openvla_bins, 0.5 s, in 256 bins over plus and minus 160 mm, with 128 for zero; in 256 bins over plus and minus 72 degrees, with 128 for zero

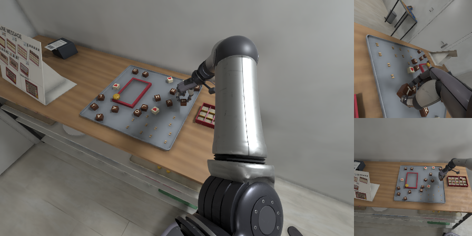R 28 -81 757, -7 62 78, -100 0 -8, 15, tips 12 19 105, 13 55 106, 6 37 57, -8 35 51. Base. Head -46 52. Camera 1425, 0 -62 -78

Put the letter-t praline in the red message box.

154 127 128 131 161 180 0 128 128 128 128 128 128 128 128 128 128 128 128 128 128 128 128 128
